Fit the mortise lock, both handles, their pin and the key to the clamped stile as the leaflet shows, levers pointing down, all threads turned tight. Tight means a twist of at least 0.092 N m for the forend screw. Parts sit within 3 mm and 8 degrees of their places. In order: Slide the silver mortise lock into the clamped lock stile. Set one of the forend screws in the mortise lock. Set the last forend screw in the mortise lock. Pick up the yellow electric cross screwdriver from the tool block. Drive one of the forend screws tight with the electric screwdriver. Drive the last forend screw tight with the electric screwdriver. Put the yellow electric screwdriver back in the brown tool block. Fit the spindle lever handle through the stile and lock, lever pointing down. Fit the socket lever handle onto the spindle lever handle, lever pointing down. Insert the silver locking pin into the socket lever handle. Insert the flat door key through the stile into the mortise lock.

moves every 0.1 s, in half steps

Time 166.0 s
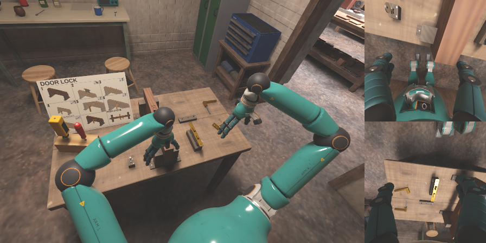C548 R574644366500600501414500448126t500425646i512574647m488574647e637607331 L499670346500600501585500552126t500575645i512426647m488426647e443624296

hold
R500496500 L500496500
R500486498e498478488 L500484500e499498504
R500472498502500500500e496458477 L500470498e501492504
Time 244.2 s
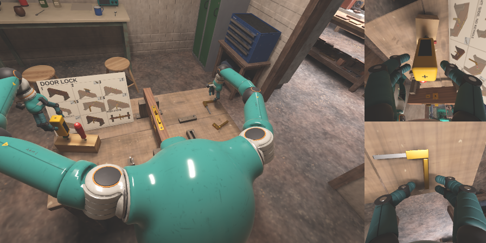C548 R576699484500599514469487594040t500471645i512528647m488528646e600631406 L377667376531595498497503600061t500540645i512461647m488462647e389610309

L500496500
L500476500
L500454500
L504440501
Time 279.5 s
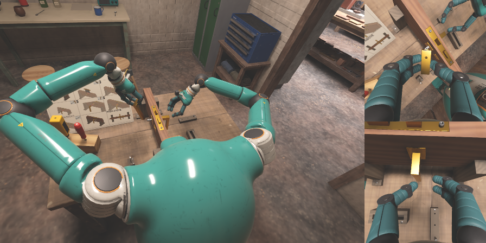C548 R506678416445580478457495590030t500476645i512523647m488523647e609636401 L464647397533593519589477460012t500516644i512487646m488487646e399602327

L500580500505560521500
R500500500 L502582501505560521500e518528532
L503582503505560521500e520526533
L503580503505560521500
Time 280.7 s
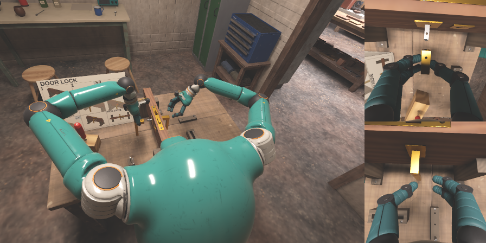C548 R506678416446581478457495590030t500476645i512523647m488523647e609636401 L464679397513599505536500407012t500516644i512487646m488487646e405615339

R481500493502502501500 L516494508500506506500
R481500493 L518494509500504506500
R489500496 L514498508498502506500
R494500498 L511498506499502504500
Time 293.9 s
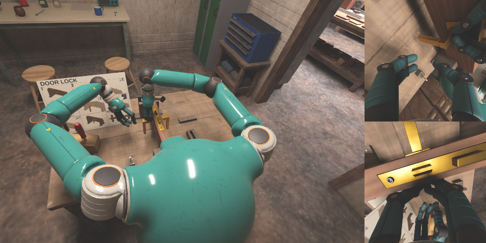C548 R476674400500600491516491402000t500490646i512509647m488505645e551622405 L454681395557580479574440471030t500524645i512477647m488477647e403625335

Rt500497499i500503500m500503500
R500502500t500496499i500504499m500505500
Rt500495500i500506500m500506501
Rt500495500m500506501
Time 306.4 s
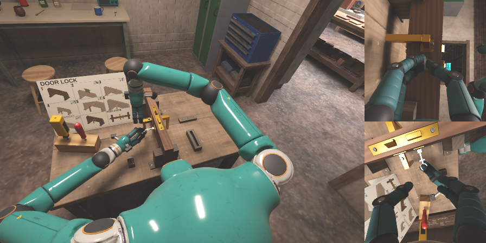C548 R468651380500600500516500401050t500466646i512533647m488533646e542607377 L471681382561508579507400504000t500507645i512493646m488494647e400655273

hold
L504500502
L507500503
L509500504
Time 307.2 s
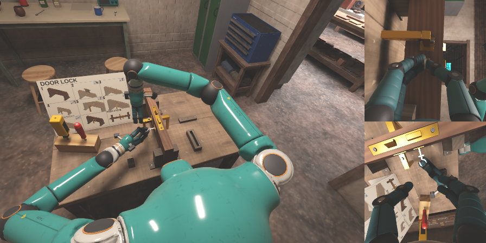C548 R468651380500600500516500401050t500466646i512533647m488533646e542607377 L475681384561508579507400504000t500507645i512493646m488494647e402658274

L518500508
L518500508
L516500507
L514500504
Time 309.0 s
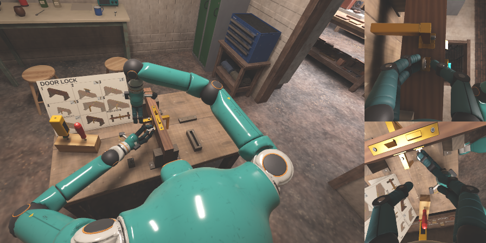C548 R468651380500600500516500401050t500466646i512533647m488533646e542607377 L480681386561508579507400504020t500519645i512482646m488482647e405662277

hold
hold
R500488500 L489500484t500509500i500492500m500492500
R500476500 L476498470t500510500i500490500m500490500
R498468499 L469494460
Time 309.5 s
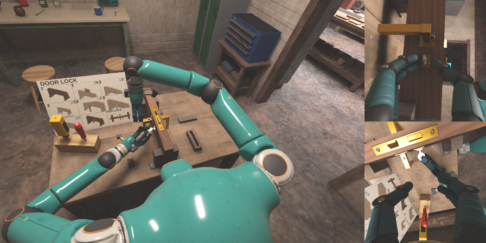C548 R468648380500600500516500401050t500466646i512533647m488533646e542606377 L476681382561508579507400505034t500527645i512475646m488475647e403661273

R498468499 L468490458
R500468500 L467484455
R502468501 L465478454
R500472500 L469474460
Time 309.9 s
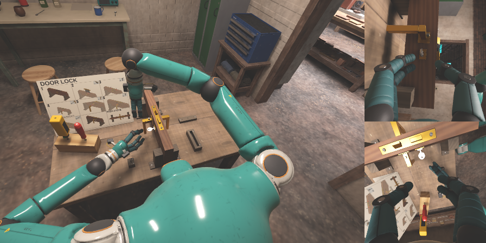C548 R468641380500600500516500401050t500466646i512533647m488533646e541602375 L469677372561508579507400505039t500529645i512472646m488472647e398654264

R500478500 L478478471
R500486500 L487486485
L495496496
hold
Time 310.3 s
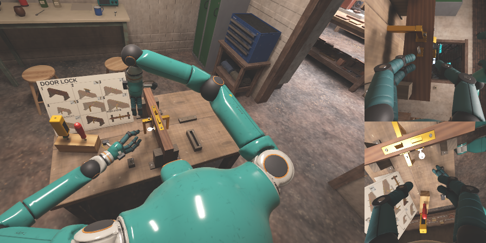C548 R468638380500600500516500401050t500466646i512533647m488533646e540601375 L467675369561508579507400505039t500529645i512472646m488472647e396649260

hold
hold
hold
hold
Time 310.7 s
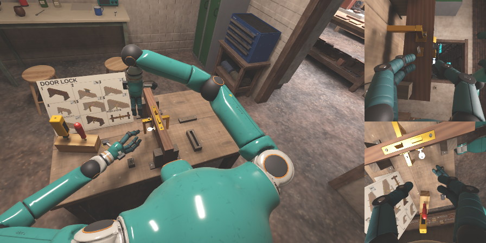C548 R468638380500600500516500401050t500466646i512533647m488533646e540601375 L467675369561508579507400504039t500529645i512472646m488472647e396649260

hold
hold
hold
hold
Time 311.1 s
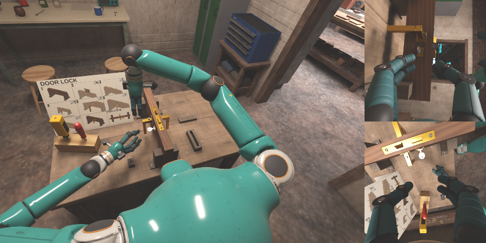C548 R468638380500600500516500401050t500466646i512533647m488533646e540601375 L467675369561508579507400504039t500529645i512472646m488472647e396649260

done
